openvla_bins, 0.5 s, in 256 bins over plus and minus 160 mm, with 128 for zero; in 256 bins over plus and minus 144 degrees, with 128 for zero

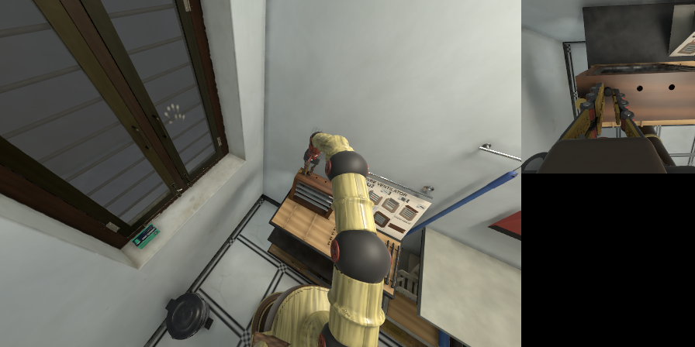R 302 -7 1108, 3 60 80, 84 43 -35, 15. Base. Camera 1157, 0 -63 -77

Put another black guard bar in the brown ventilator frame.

128 127 126 128 128 128 50 128 128 128
